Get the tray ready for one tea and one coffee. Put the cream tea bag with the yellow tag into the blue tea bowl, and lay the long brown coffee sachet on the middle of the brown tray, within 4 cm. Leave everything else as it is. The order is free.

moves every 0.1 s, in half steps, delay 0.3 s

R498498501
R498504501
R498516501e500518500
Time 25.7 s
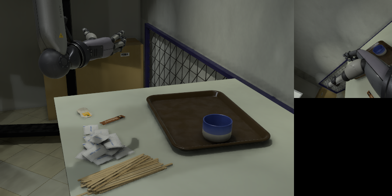C521 R474545491496483598599512506081t513490603i518589604m503590605r489590602e436484469

R498532501e500536500
R498550501e502552499
R498564501e509562495
R498562501e508562497
R498560501e506560498
R498554501e502556499
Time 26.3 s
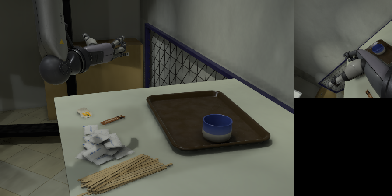C521 R474549491496483598599512506081t513490603i518589604m503590605r489590602e437488469

R497552502e500554500
R498550501e498552501
R498548501e497550502
R498540501e491546505
R498526501e491530505
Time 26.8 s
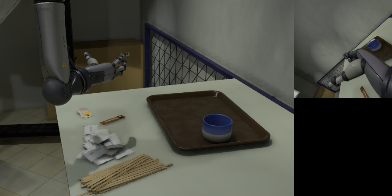C521 R474562491496483598599512506081t513490603i518589604m503590605r489590602e438501469

hold
hold
hold
hold
Rm500497500
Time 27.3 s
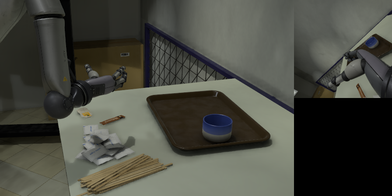C521 R474570491496483598599512506081t513490603i518589604m503590605r489590602e436509470

Ri498500500m500480498r500487501
Ri496500500m501457483r500463494
Ri496500500m502454463r502448471
Ri497500500m501472464r502460456
Rm501490478r502484464
Rr501497484
